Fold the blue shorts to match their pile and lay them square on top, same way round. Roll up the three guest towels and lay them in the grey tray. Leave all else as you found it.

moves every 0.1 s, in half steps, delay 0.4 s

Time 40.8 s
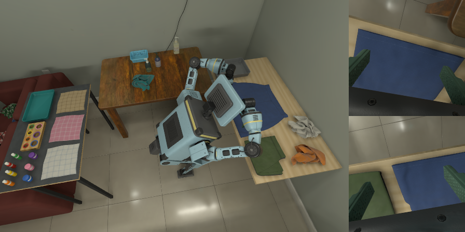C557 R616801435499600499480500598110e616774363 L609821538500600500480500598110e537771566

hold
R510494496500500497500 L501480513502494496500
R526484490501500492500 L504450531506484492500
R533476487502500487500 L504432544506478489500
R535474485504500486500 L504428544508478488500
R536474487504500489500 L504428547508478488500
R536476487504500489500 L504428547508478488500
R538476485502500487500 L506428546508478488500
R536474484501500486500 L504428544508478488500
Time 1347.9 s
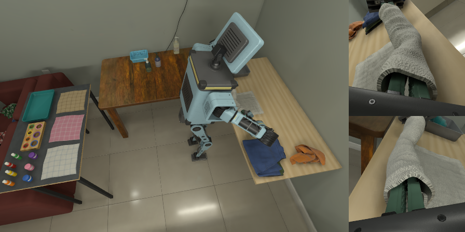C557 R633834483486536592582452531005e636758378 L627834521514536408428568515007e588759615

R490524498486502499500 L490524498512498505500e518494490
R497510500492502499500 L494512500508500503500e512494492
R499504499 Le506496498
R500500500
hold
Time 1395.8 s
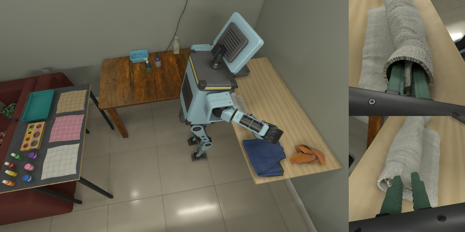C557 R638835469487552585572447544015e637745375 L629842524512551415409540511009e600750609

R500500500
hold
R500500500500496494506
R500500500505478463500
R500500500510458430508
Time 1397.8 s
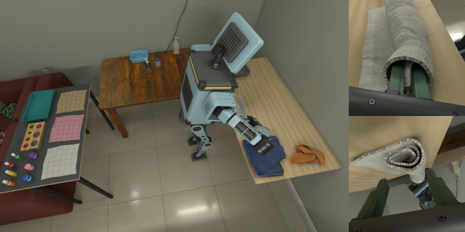C557 R638833466487552585401498486059e625755363 L629842524512551415409540511009e600750609

R501500499514448413506
R501500499514448413500
R500500500511448413506
R499500501512448414500
R500500500512448414507
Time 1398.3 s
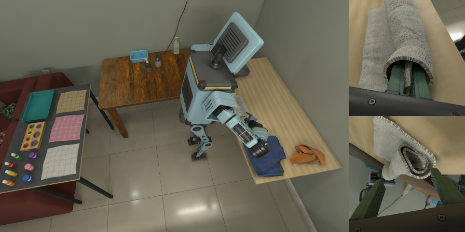C557 R638834466486552585449570449078e620762360 L629842524512551415409540511009e600750609

R500502500512448414500
R500500500514446413506
R500500500514446413500
R500500500511450418500
R500500500506470449500
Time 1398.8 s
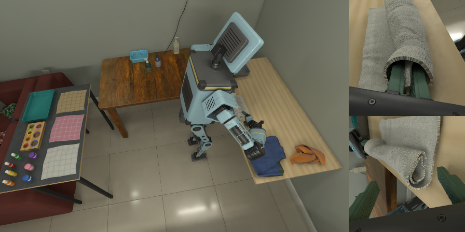C557 R638834466487552585542580458091e615767359 L629842524512551415409540511009e600750609

Re503498500
hold
hold
R498500504502496496500
R497500508502494490500
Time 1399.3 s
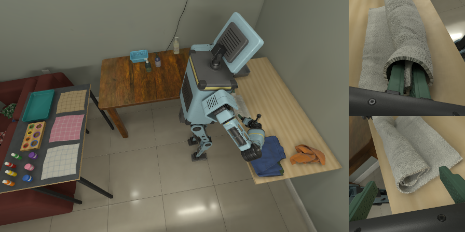C557 R638834466487552585592538491097e611772358 L629842524512551415409540511009e600750609

R495502510502492487500
R495502510501492486500
R496504511501492486500
R496504514501490483500
R496506514503488482500
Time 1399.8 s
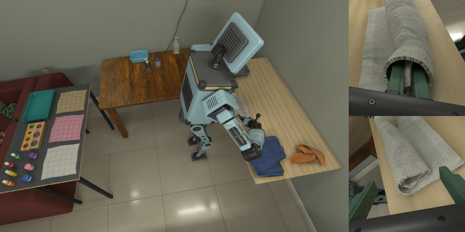C557 R638834467487551585594533495097e612772359 L629842524512551415409540511009e600750609

R498506515503488482500
R496506517501490480500
R496508517501490480500
R496510517503488482500
R496510517501488483500
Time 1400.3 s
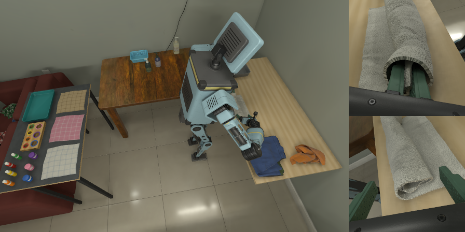C557 R636835470487552584598518504097e612774360 L629842524512551415409540511009e600750609

R497512518501494489500
R497516518499498496500
R496520517
R499522514497500500500
R499522511
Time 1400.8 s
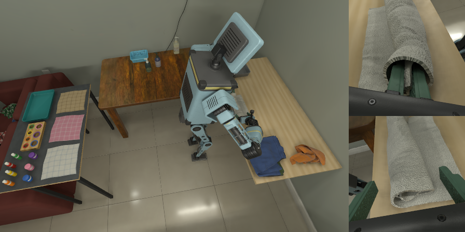C557 R635837475487553584599501515097e614777363 L629842524512551415409540511009e600750609

R499520508
R500518506
R500516503
hold
R500504500
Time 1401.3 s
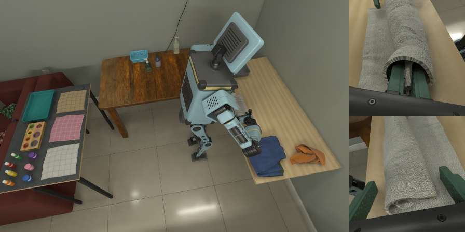C557 R635843479487554583599500515097e616781368 L629842524512551415409540511009e600750609

hold
hold
R500500500500500500487
hold
hold
hold
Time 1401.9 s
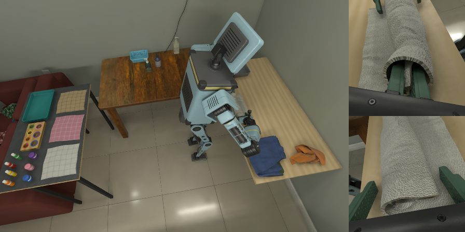C557 R635846480487554583599500515097e616782369 L629842524512551415409540511009e600750609

R500500500500500500488
hold
hold
hold
R500500500500500500490
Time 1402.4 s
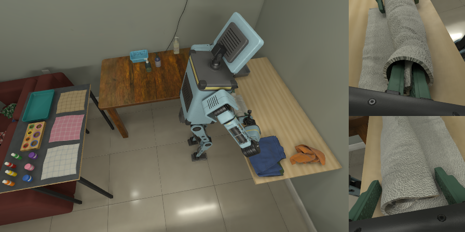C557 R635846480487554583599500515078e616782369 L629842524512551415409540511009e600750609

R500500500500500500490
R500500500500500500497
hold
hold
hold
R500500500500500500490
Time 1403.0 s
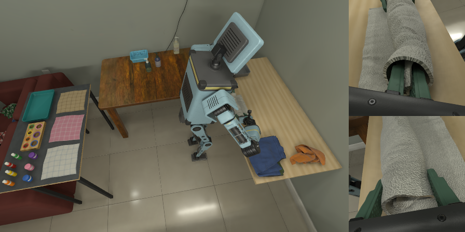C557 R635846480487554583599500515062e616782369 L629842524512551415409540511009e600750609

R500500500500500500490
R500500500500500500497
hold
hold
hold
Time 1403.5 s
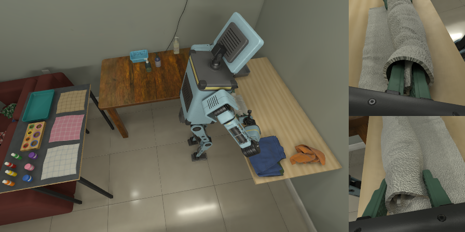C557 R635846480487554583599500515049e616782369 L629842524512551415409540511009e600750609

R500500500500500500490
R500500500500500500490
R500500500500500500497
hold
hold
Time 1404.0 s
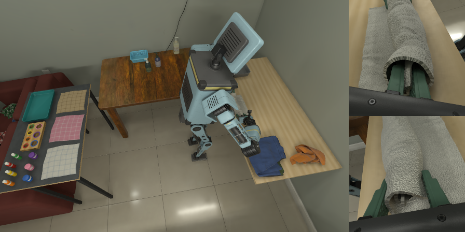C557 R635846480487554583599500515040e616782369 L629842524512551415409540511009e600750609

hold
R500500500500500500490
R500500500500500500490
R500500500500500500496
hold
hold
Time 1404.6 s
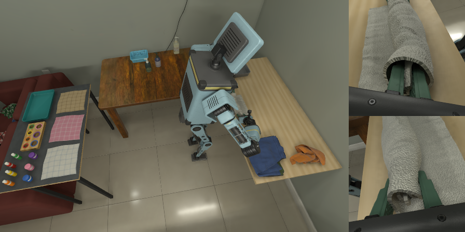C557 R635846480487554583599500515028e616782369 L629842524512551415409540511009e600750609

hold
R500500500500500500490
R500500500500500500490
R500502500500500500490
R501502499500500500490
R500500500500500500490
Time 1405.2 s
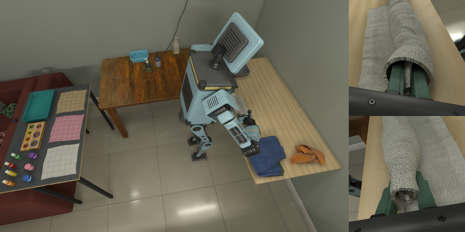C557 R635845480487554583599500515024e616782369 L629842524512551415409540511009e600750609

hold
hold
hold
hold
L500500500500500500510
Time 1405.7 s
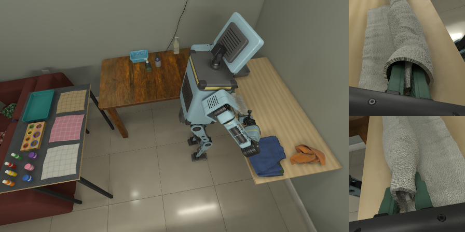C557 R635845480487554583599500515019e615782369 L629842524512551415409540511009e600750609

L500500500500500500506
hold
hold
hold
hold
hold
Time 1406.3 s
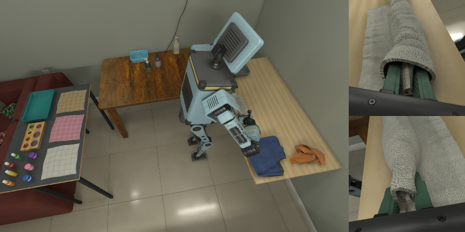C557 R635845480487554583599500515019e615782369 L629842524513551415409540511016e600750609

hold
L500498503
L498496507
L498496513
L498494515
L497492518
R501502499 L496492520
L497492521500500494500
L497492524501504492500
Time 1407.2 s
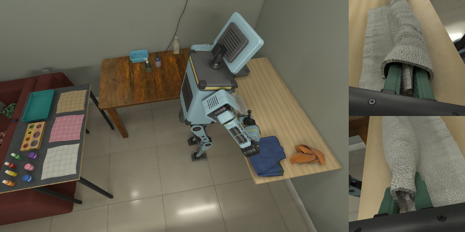C557 R635845480487554583599500515019e615782369 L629841526512551415409540511016e599749610

L497492527501508489500
L498490525502508487500
L497490524502508487500
L496490522502508487500
R500500500 L496490520502508490500
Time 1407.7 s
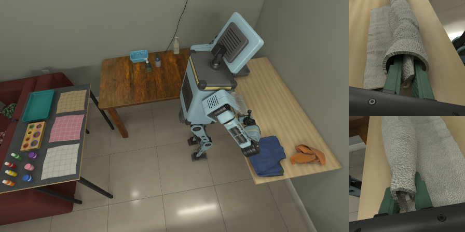C557 R635846480487554583599500515019e615782369 L628839530513551415411543512016e597746612

L497490518502506490500
L499492517502506490500
L498494513502506493500
L498496510
L498498504500500497500
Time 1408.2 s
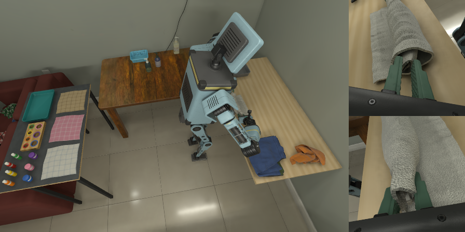C557 R635846480487554583599500515019e615782369 L627836537513551415417553519015e592744616

hold
hold
hold
L500500500506524465507
L500500500510546427514
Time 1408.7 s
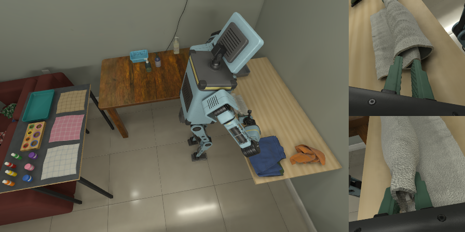C557 R635845480487554583599500515019e615782369 L627834540513551415421557523015e588743618

L501500501512552414500
L501500501512552414506e468526512
L501500499512554414500e461534513
L500500500512554414507
L499500501512552414500
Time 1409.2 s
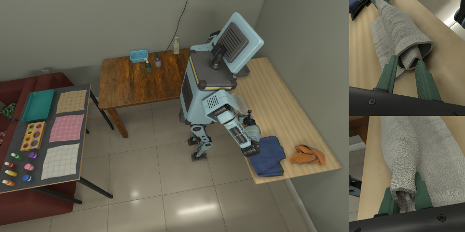C557 R635845480487554583599500515019e615782369 L627834540512551415445575537029e586745619

L500500500513552412506
L500500500511554413500
L500500500512552414507
L500500500512552414500
L500500500512552414506
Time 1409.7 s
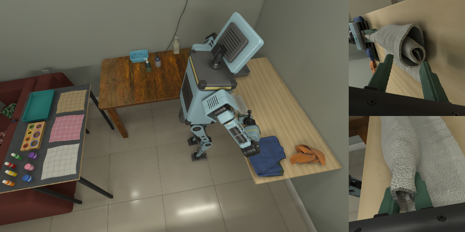C557 R635845480487554583599500515019e615782369 L627834540512552415547572551048e576753622

L500500500514554413500
L500500500512554414507
L501500499511552413500
L500502500511552413507
L499500499512554414500
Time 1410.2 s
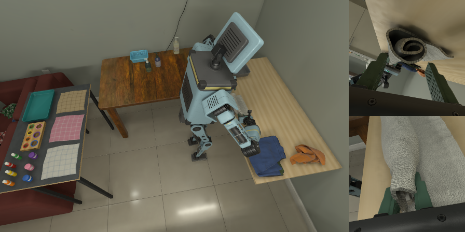C557 R635845480487554583599500515019e615782369 L627834540512551415597511521061e572757623

L500500500512552414506
L500500500512552414500
L500500500514552413507e492508499
L500500500511552413500
L500500500511554413506
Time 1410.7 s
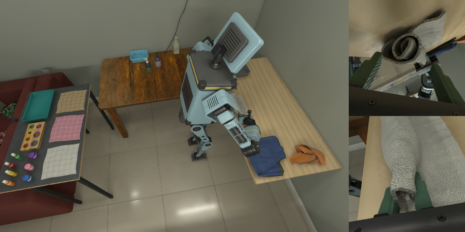C557 R635845480487554583599500515019e615782369 L627834540512551415570435471075e568761622

L500500500512554414500
L501500499514554413507
L499500499512552414500
L499500499509548420500
L500500500506530449500
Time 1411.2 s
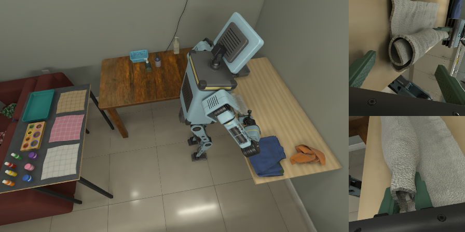C557 R635846480487554583599500515019e615782369 L627834540512551415481417447094e565765622

L500500500504510483500
hold
L500500500500500500500
hold
hold
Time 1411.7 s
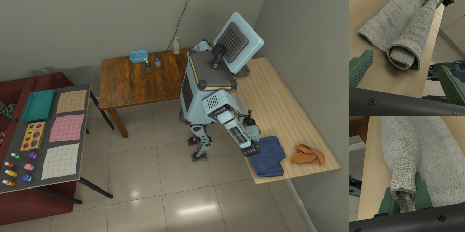C557 R635845480487554583599500515019e615782369 L627834540513551415415461464101e562768621

L500500494500504497500
L501500486501506492500
L500500482502508487500e509500498
L498502483504508486500
L500502482502508485500
L498504480502510485500
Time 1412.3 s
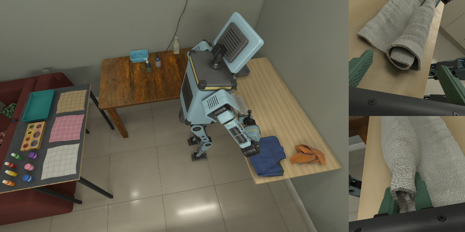C557 R635845480487554583599500515019e615782369 L627834540512551415414463465101e563768621

L500502479504512483500
L501502477503512482500
L501504477504510480500
L501506480504510480500
L501506480503512482500
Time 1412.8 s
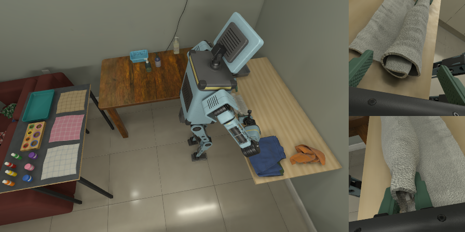C557 R635846480487554583599500515019e615782369 L626835535512552415407476472101e564769620

L501506480504512483500
L503510479504506489500
L503514479
L503520482503500500500
L504522486
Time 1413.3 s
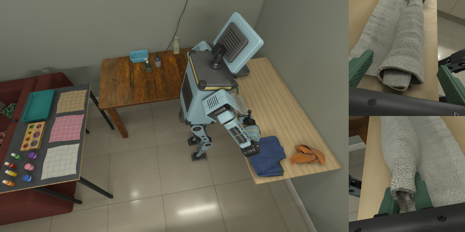C557 R635845480487554583599500515019e615782369 L627836529512552416402495482101e566773618

L504522489
L499520493
L499518496
L500516497
L501510499
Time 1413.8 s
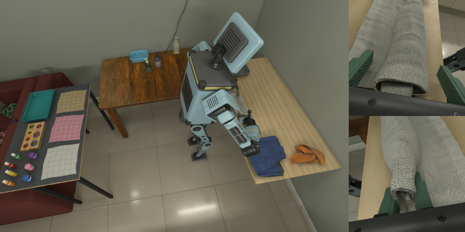C557 R635845480487554583599500515019e615782369 L628841523513554417401500485101e570777615

hold
hold
hold
L500500500500500500487
hold
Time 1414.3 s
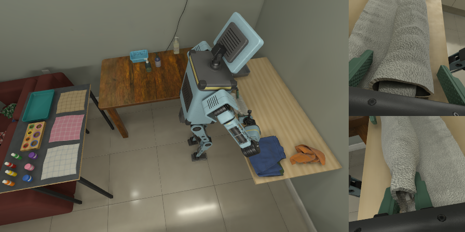C557 R635845480487554583599500515019e615782369 L628845522513554417401500485101e570779614

hold
hold
L500500500501500501487
hold
hold
hold
